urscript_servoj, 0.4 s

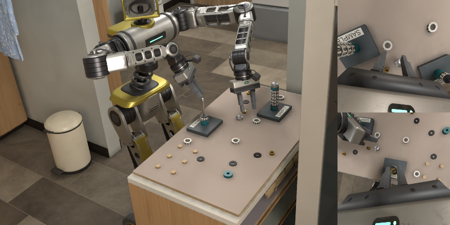R joints 114 44 -104 127 -99 64 56, 420 -82 179, 43 25 -87, 52 -86 0, 17. L joints 99 28 -109 91 -93 61 38, 529 78 73, 28 -14 -95, -46 -89 0, 40. Torso joints 432. Base. Camera 1522 -1226 1080, -64 56 -52, 71 70 -10
servoj([1.9895, 0.7606, -1.8176, 2.2091, -1.7309, 1.1140, 0.9787]) # right
rq_move(217) # right
servoj([1.7277, 0.4802, -1.8984, 1.5902, -1.6307, 1.0587, 0.6634]) # left
rq_move(163) # left
set_torso([0.432])
set_base([0.000, 0.000, 0.0000])

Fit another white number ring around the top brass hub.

servoj([1.9680, 0.7019, -1.8119, 2.1876, -1.7500, 1.1042, 1.0024]) # right
rq_move(255) # right
servoj([1.6580, 0.3808, -1.9011, 1.3534, -1.5932, 1.0893, 0.6785]) # left
set_base([0.000, 0.000, -0.0001])
